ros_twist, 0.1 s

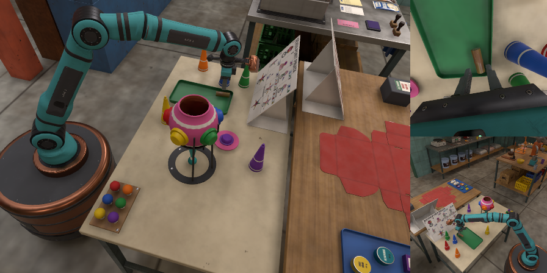R 920 -73 79, 1 0 -100, 43 90 1, 33. Base. Camera 440 -1004 928, 25 59 -77, 94 -33 6

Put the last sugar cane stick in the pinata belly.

twist: {linear: {x: -0.001, y: 0.006, z: -0.064}, angular: {x: 0.00, y: 0.00, z: 0.00}}
gripper: {position: 0.033}
cmd_vel: {linear: {x: 0.000, y: 0.000}, angular: {z: 0.00}}
